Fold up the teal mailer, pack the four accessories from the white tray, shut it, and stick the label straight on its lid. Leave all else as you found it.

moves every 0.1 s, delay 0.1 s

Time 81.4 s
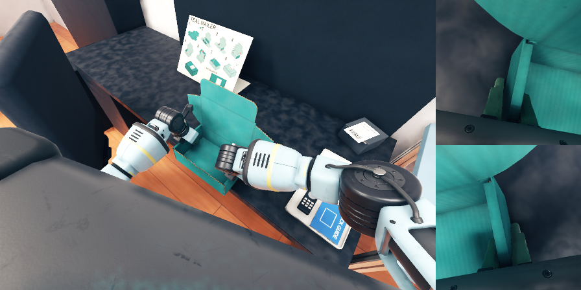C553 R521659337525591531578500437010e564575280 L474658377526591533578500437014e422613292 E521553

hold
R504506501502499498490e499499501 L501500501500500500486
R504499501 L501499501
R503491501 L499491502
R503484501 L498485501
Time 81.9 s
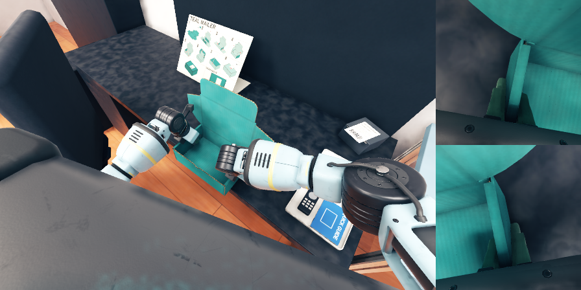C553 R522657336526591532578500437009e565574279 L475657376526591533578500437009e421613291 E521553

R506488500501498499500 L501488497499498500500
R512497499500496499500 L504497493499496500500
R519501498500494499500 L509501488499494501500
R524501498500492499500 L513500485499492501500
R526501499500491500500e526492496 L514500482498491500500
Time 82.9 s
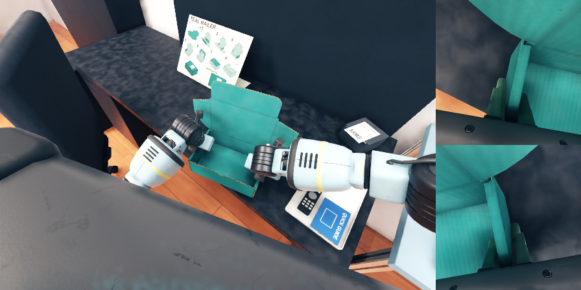C553 R542653336517591538591500458009e586566277 L487653363517590539591501459009e429618283 E521553

R520501500500493499500e517495493 L512500486498494499500
R515501500500495499500e512497495 L508500490499496499500
R509502499e506499498 L503501495499498499500
L500500499
hold
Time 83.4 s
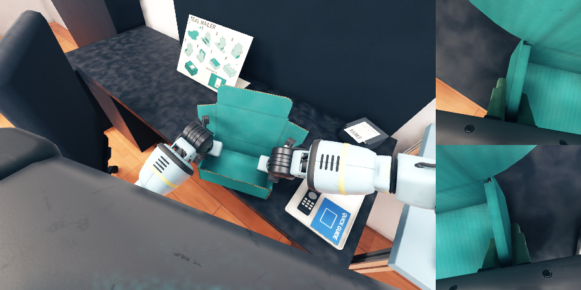C553 R549653336513591539594501467009e594564274 L492653357513590541595501468009e434621279 E521553

R502501500501500499500
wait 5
R502502500
R502505500 L499504501
R502509500 L499509501
R502512500 L498511500
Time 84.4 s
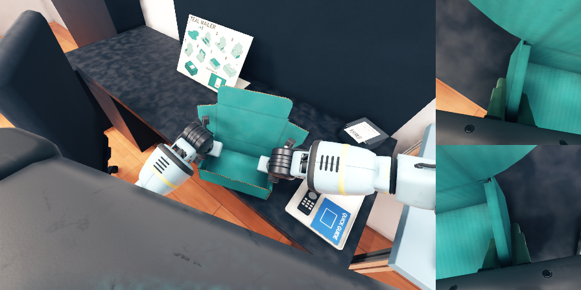C553 R549654336513591540594501467009e594564274 L492654357513590541595501467009e434621279 E521553

R501511500 L498510500
R502507500
hold
hold
R500500500500500500500 L500499500500500500500
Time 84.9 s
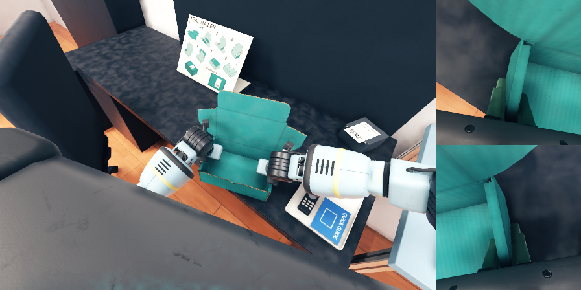C553 R549658336513591539595501467009e593567273 L492658357513590541595501468009e434621278 E521553

hold
hold
hold
R499500500500500500517 L500501500500500500517
L500501500
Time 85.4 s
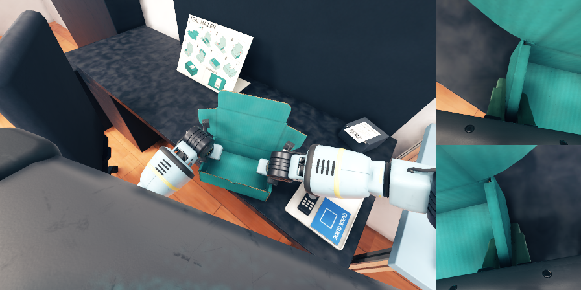C553 R549658336513591540595501467009e593567273 L492658357513590541595501468009e434621278 E521553

hold
R500501500
L500500500
R500495498501500499500 L499494498499501499500
R500488496 L497487496
R499477493 L495477492
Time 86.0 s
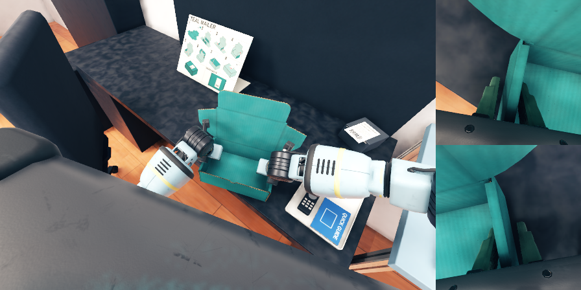C553 R549657335513591540595500467026e593566273 L492657357513591540594501467026e434621278 E521553

R497469489e510479500 L495470489
R496465487 L496466488
R497466487 L494466487
R505471482499494499500 L479473488
R515477475498486497500 L461483488
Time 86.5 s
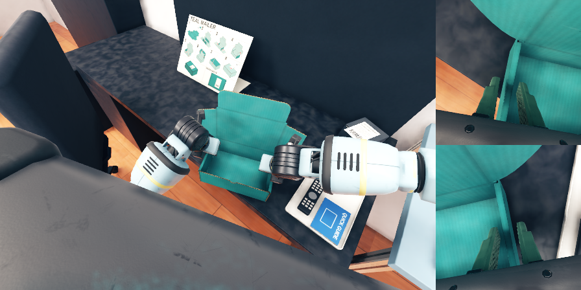C553 R548641329513590540595500468026e600556272 L489641351514590540594500467026e432621278 E521553

R520485478497473495500e528474482 L451488487
R519492486496461494500e524472483 L450489487
R519498493495457493500e518475485 L459491490
R519502496495459493500e512479488 L470494494
R518503499496462494536e503476495 L482496497
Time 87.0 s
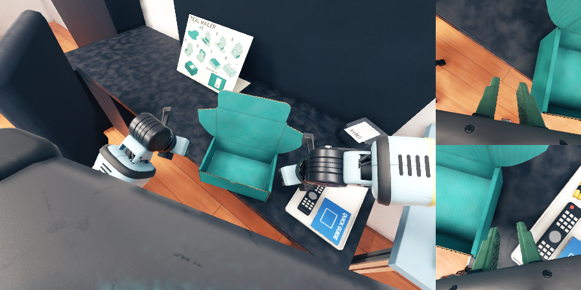C553 R557633320500592539597490523026e613543263 L466633344514590540594500467026e414620271 E521553

R516504501496465494500e498478500 L493499498
R515504502497467495500e497484501
R514504501497468495500e498491500
R514504501497469495500e502500498
R514505501497470495500e509514493
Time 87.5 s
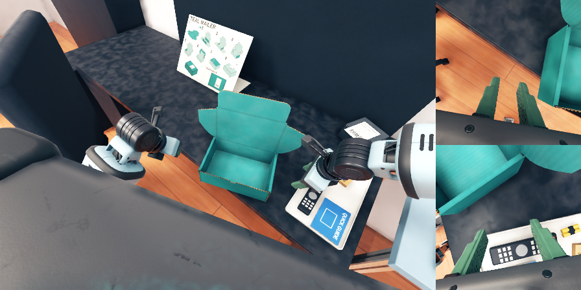C553 R566636320487595528561485578062e613533262 L461632343514591540594500467026e410619269 E521553

R515506501497469494500e514527489
R516504502497467494500e513531488
R517506500496466494500e510533490
R519506501496463494500e503524496
R521506501496460493500
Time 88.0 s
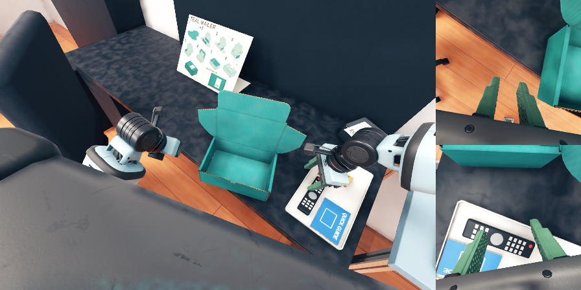C553 R574638321484598513504487599062e619546257 L461632343514591540594500467026e410619269 E521553

R521505503496457493500
R523507502496455493500
R523506503497462494500e492503508
R520505503498475496500
R514503502499487498500
